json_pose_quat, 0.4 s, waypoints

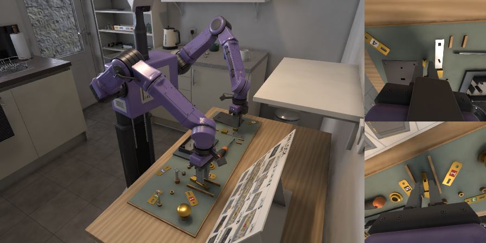R 581 -192 51, 0 0 -100, 2 -100 0, 22. L 475 225 51, 0 0 -100, -2 -100 0, 15. Base. Camera 984 -720 679, -59 63 -50, 74 67 -3
{"right": {"position": [0.581, -0.192, 0.051], "rotation": [0.001, -1.000, -0.012, 0.001], "gripper": 0.022}, "left": {"position": [0.475, 0.225, 0.051], "rotation": [0.000, 1.000, -0.011, 0.000], "gripper": 0.015}, "base": [0.000, 0.000, 0.000]}

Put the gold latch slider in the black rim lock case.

{"right": {"position": [0.581, -0.192, 0.024]}}
